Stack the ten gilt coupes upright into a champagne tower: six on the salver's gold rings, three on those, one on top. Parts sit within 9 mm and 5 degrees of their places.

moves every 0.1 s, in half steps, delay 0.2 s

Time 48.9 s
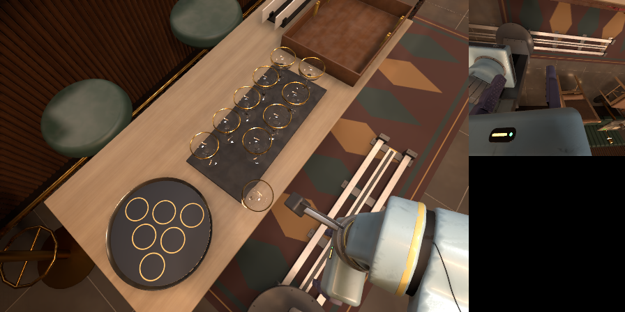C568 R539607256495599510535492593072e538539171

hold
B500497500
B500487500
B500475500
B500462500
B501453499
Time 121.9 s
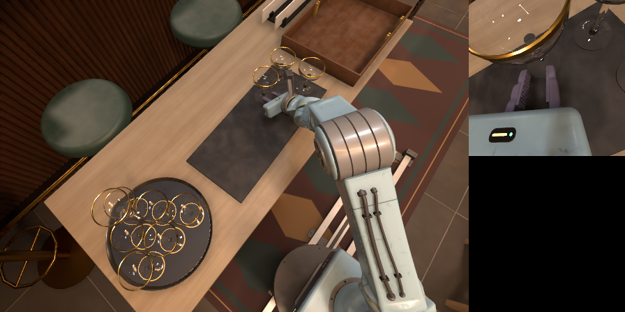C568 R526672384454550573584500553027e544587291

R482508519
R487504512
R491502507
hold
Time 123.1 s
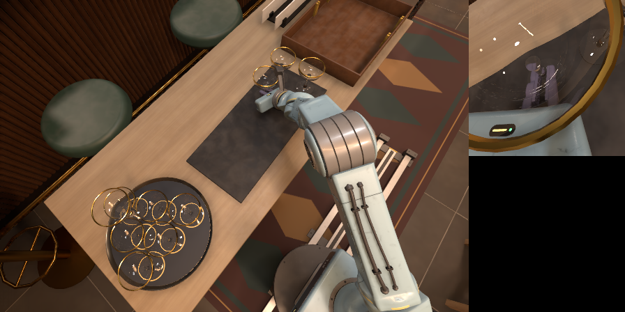C568 R521674389454550573584500553008e542592293

hold
R500476500
R498452495
R488442480
R476450463500498500500
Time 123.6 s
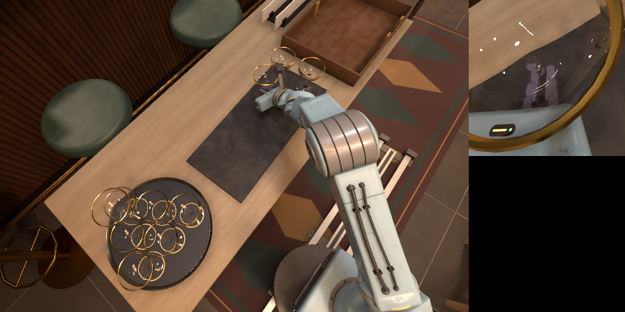C568 R521671389454550573585500553008e542590293

R463456441500494500500
R453460422500490500500
R445468414500484500500
R444476414500480500500
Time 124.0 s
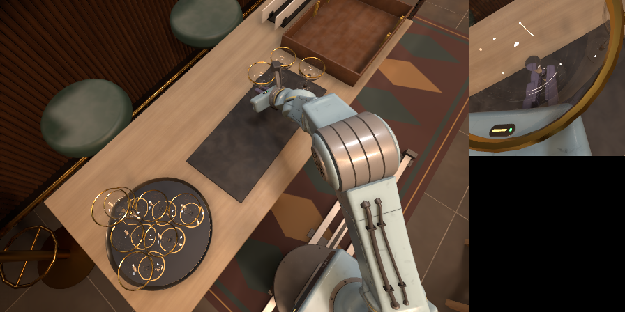C568 R513660376451550571582500557008e540577281

R443478409500478500500
R442478407500476500500
R443480409500474500500
R441480408500474500500e508466462
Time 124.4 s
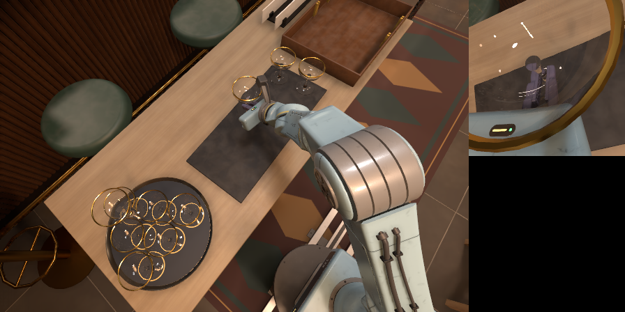C568 R501655357440550563572500569008e538568271

R441480408500474500500e508468462
R445480410497476501500
R445480410497476501500
R443478409500474500500
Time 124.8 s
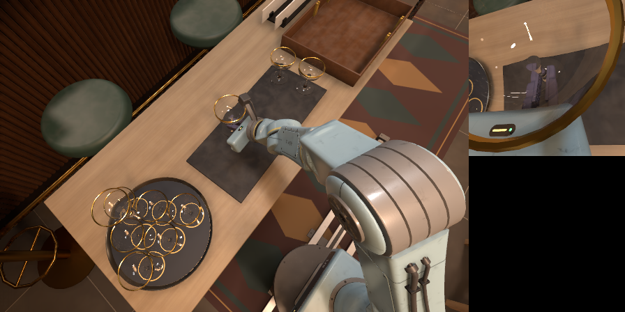C568 R489650337430550550558500581008e539561262

R445480410500474500500
R445480410500476500500
R446480408500476500500
R446480408500476500500
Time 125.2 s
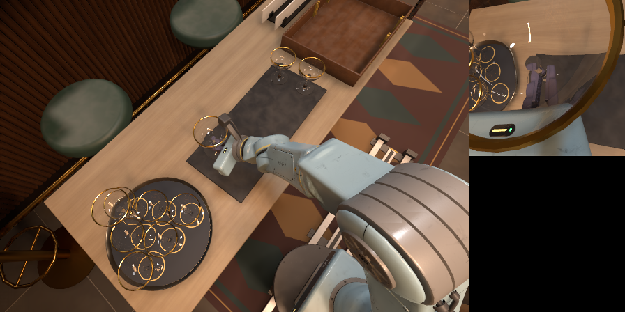C568 R476646317421550536542500591008e540556254

R446482408500474500500
R446482408500474500500
R446484408499476502500
R448484409499478502500
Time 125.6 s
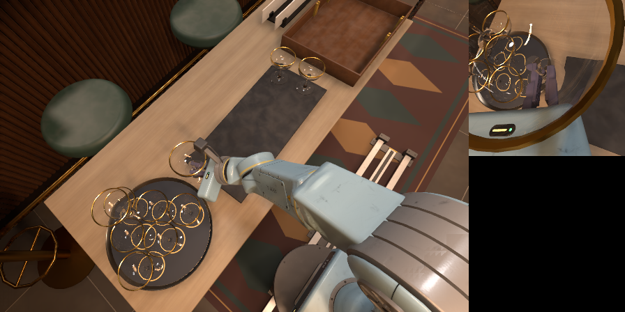C568 R464642297416550521524500597008e539553246

R447484411500478500500
R444486407500480500500
R444488412500486500500
R444492414500490500500
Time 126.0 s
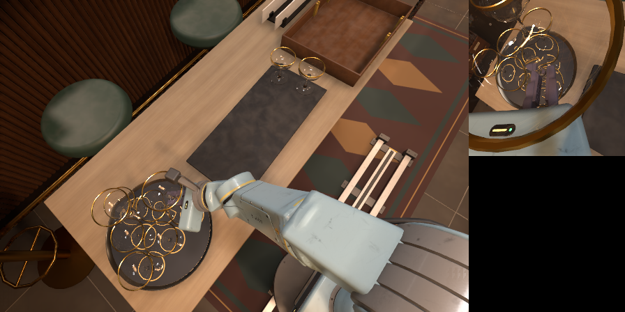C568 R452639277414550507508500600008e538552240

R443500420
R445510431500498500500
R451518449
R466522467
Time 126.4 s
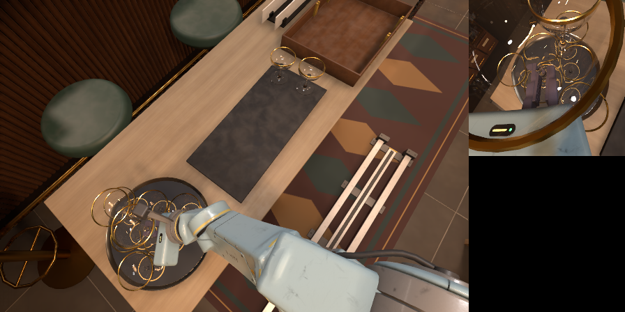C568 R440639260413550503503500600008e532552233

R482512485
hold
R500500500
hold
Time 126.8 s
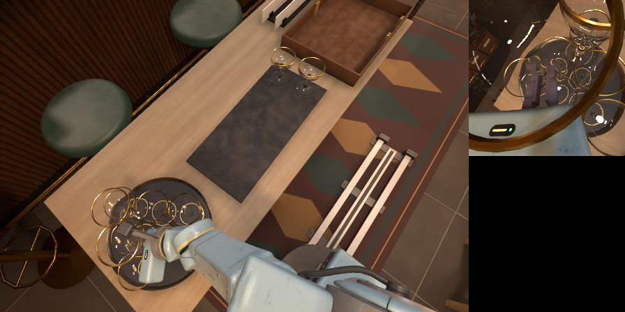C568 R435642255413550503503500600008e527555231

hold
hold
R493508495
R487516490
R487520490
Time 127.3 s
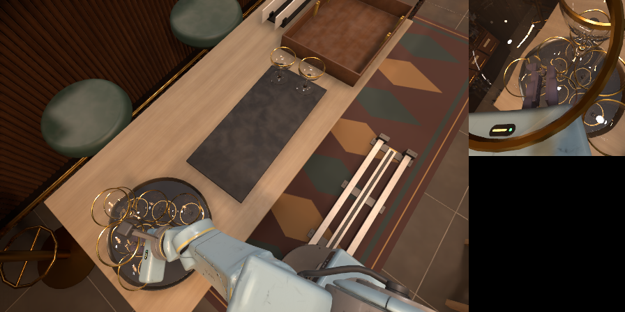C568 R435642255413550503503500600008e527555231

R491520495
R496518499
R498516499
R500512500
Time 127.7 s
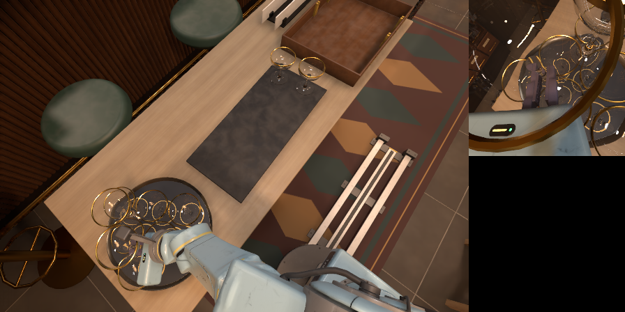C568 R432647254413550503503500600008e522558230

R500508500
hold
R501500498500500500519
hold
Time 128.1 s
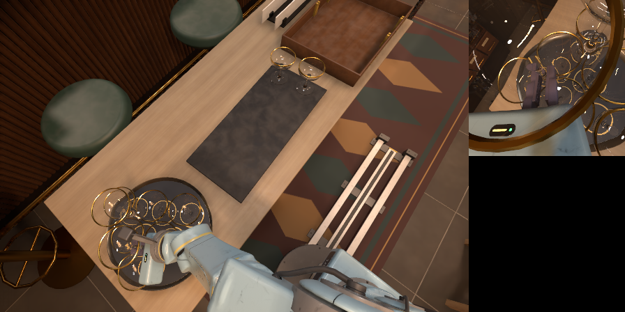C568 R432649254413550503503500600008e521559231

R500500500
hold
hold
hold
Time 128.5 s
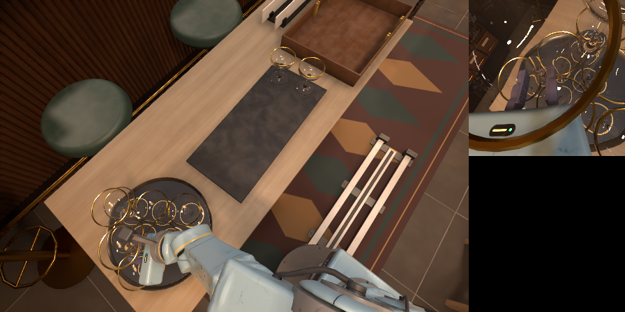C568 R432649254413550503503500600027e521559230

R516496502
R536490506
R559478508
R574472508
R583472519
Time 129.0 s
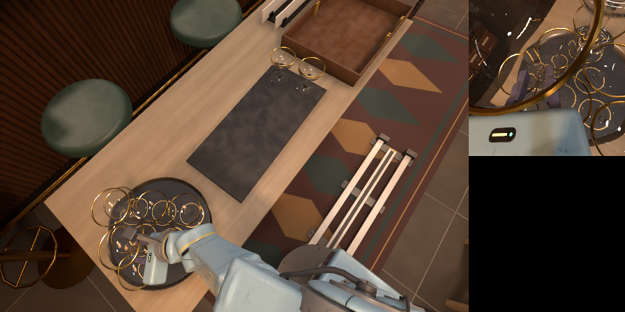C568 R436648254413550503503500600027e523557230

R585478540500502500500
R582486560498506499500
R581492572498510499500
R578496580500514500500
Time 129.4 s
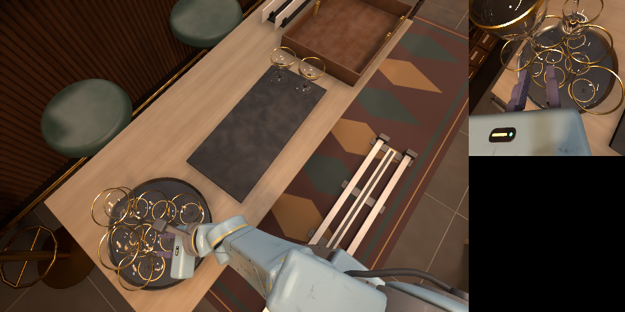C568 R455642260413550504505500600027e539549232

R576498581500520500500
R578500586500526500500e533494521
R576500585500528500500
R576500585501528498500
